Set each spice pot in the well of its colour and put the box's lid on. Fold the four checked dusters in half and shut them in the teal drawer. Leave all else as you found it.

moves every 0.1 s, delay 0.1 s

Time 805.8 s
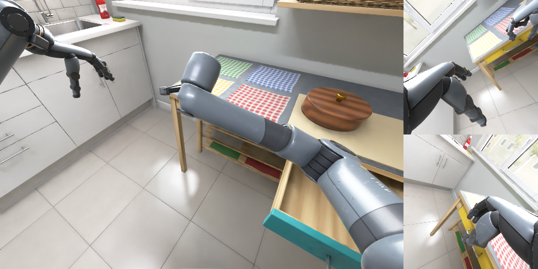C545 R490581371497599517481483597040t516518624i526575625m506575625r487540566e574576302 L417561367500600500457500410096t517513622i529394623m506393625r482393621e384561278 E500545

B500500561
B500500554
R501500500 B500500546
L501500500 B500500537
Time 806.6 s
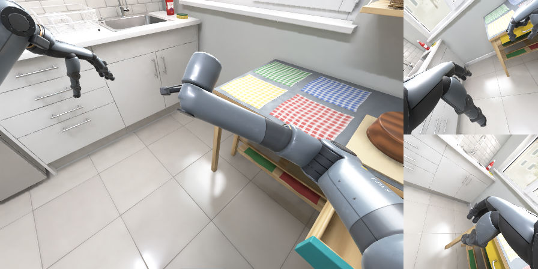C545 R490581371497599517481483597040t516518624i526575625m506575625r487540566e572576304 L417561368500600500457500410096t517513622i529394623m506393625r482393621e383561276 E500545

L501500500 B522500499
B537500499
B546500499
B547500499
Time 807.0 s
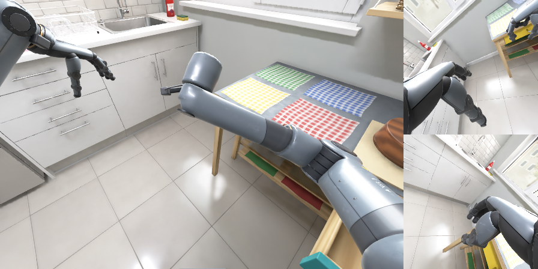C545 R491581371497598517481482597040t516518624i526575625m506575625r487540566e572577302 L418561368500600500457500410096t517513622i529394623m506393625r482393621e382561273 E500545

B541500499
B528500500
B512500499
B502500495
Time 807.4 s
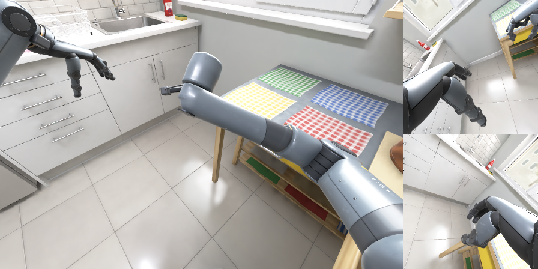C545 R491582371497599516481483597040t516518624i526575625m506575625r487540566e572576302 L418562367500600499457499410096t517513622i529394623m506393625r482393621e382561274 E500545

B499500486
B499500474
R502501502 L502501503 B500500464
B500500455
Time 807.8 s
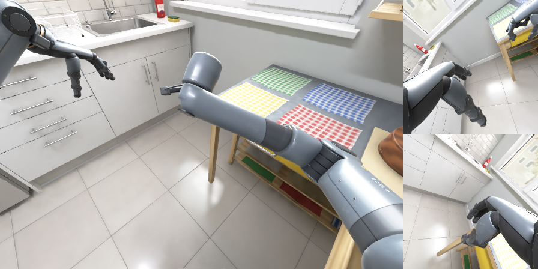C545 R491581371497598517481483597040t516518624i526575625m506575625r487540566e571577305 L418561368500600500457500410096t517513622i529394623m506393625r482393621e382561274 E500545

R502500500 B500500448
L501500499 B500500441
B500500435
B500500430
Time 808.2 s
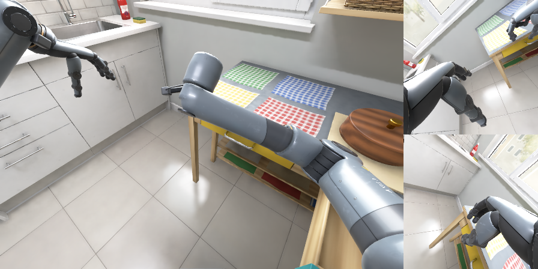C545 R491581371497598517481483597040t516518624i526575625m506575625r487540566e570577306 L418561368500600500457500410096t517513622i529394623m506393625r482393621e381561273 E500545

R501500500 L501500500 B500500425
B500500421
B500500418
L501499500 B500500419
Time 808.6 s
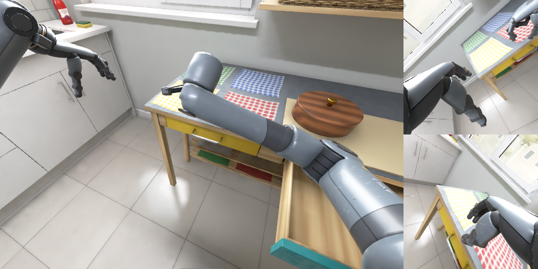C545 R491581371497599517481483597040t516518624i526575625m506575625r487540566e570577306 L418561368500600500457500410096t517513622i529394623m506393625r482393621e381561272 E500545

B500500420
B500500422
R500499499 B500500424
B500500428
